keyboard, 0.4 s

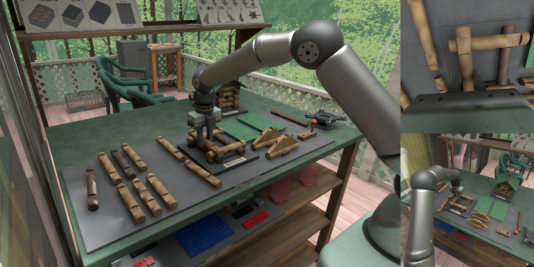R 17 434 810, 2 100 3, 83 -4 55, 26. Camera 504, 0 44 90, 100 0 0

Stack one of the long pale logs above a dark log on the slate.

> f1 z11
